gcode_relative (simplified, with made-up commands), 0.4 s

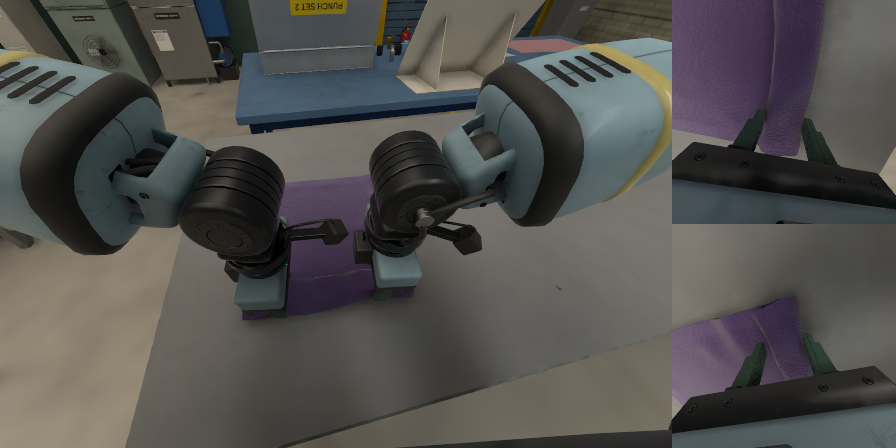R 424 -82 32, 10 0 -100, -100 -1 -10, 52. L 405 70 33, 10 0 -100, -100 1 -10, 52. Base. Head -3 48. Camera 230 -4 380, 67 -3 -74, -5 -100 0

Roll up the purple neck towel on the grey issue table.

T1 G91 G1 X-4.1 Y-4.6 Z16.9 A0.0 B-0.7 C0.0 S51.9
T2 G91 G1 X-5.3 Y5.7 Z16.5 A0.3 B-0.8 C0.0 S51.5
